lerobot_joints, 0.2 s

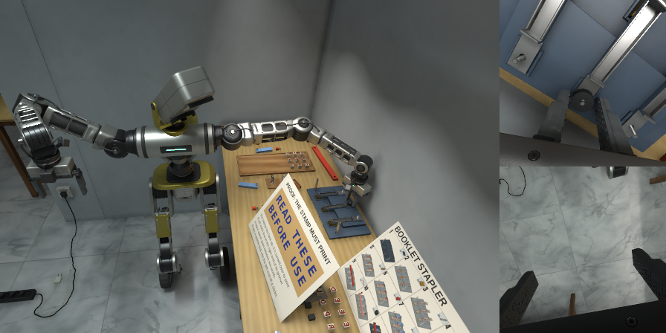R joints 3 124 20 112 130 -96 29, 317 -340 324, 0 0 -100, 0 100 0, 110. L joints 55 97 -76 53 106 -76 68, 221 733 58, 0 0 -100, -92 -40 0, 31. Torso joints 364. Base. Camera 1097 106 1009, -77 14 -63, 16 99 4
{"right_j1.pos": 2.7, "right_j2.pos": 123.8, "right_j3.pos": 20.3, "right_j4.pos": 111.5, "right_j5.pos": 130.0, "right_j6.pos": -96.0, "right_j7.pos": 29.1, "right_grip.pos": 100, "left_j1.pos": 54.8, "left_j2.pos": 97.0, "left_j3.pos": -76.3, "left_j4.pos": 53.2, "left_j5.pos": 106.2, "left_j6.pos": -75.8, "left_j7.pos": 68.3, "left_grip.pos": 28, "t1.pos": 364.4, "forward.pos": 0.0, "left.pos": 0.0, "turn_left.pos": 0.0}

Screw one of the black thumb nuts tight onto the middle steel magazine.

{"right_j1.pos": 2.7, "right_j2.pos": 123.8, "right_j3.pos": 20.2, "right_j4.pos": 111.5, "right_j5.pos": 130.0, "right_j6.pos": -96.0, "right_j7.pos": 29.1, "right_grip.pos": 100, "left_j1.pos": 53.7, "left_j2.pos": 96.6, "left_j3.pos": -76.7, "left_j4.pos": 52.7, "left_j5.pos": 107.3, "left_j6.pos": -74.6, "left_j7.pos": 82.5, "left_grip.pos": 22, "t1.pos": 364.4, "forward.pos": 0.0, "left.pos": 0.0, "turn_left.pos": 0.0}
